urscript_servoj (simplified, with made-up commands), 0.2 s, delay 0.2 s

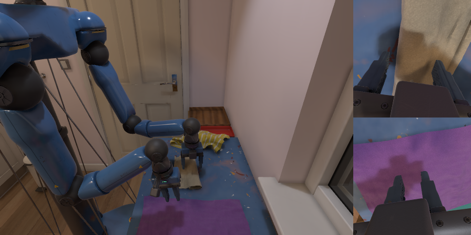R joints -11 -3 123 -2 -110 -80, 425 -156 912, 17 0 -98, 99 0 17, 30. L joints -20 15 91 0 -106 -64, 500 64 861, 0 0 -100, -99 -11 0, 73. Torso joints 708. Base. Camera 494 -612 1504, -7 87 -48, 100 6 -5
right: servoj([-0.1952, -0.0546, 2.1402, -0.0394, -1.9156, -1.3911])
right: rq_move(174)
left: servoj([-0.3487, 0.2684, 1.5808, -0.0023, -1.8544, -1.1172])
left: rq_move(57)
set_torso([0.708])
set_base([0.000, 0.000, 0.0000])

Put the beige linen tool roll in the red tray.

left: servoj([-0.3492, 0.2641, 1.5365, -0.0019, -1.8041, -1.1142])
left: rq_move(59)
set_base([0.000, 0.000, -0.0001])
